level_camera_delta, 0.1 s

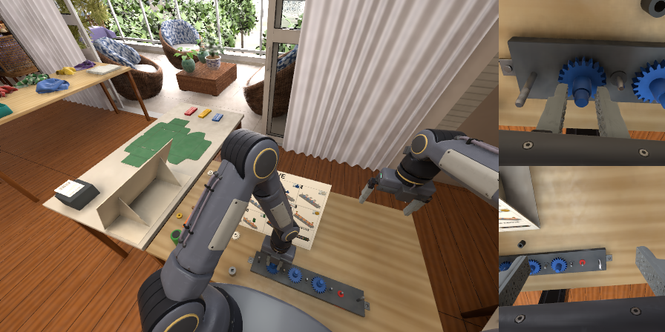R 400 476 312, 0 100 0, 94 0 -35, 110. L 91 761 237, -9 98 -18, 92 0 -40, 29. Base. Camera 1597, 0 71 71, 100 0 0

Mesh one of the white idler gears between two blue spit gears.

R500500500 L497475501501499500500 B500500500
